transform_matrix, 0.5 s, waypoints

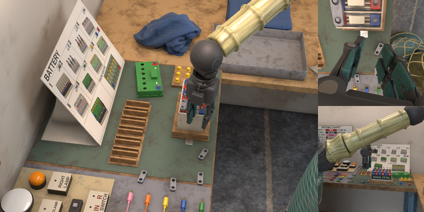R 545 -170 134, 1 -1 -100, -99 -16 -1, 34. Camera 124 715 1133, 38 -60 -70, -83 -55 2
matrix: 0.160 -0.987 0.012 0.545 -0.987 -0.160 -0.012 -0.170 0.014 -0.010 -1.000 0.134; gripper: 0.034

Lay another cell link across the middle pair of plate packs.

matrix: 0.019 -1.000 0.004 0.506 -1.000 -0.019 -0.008 -0.151 0.008 -0.003 -1.000 0.058
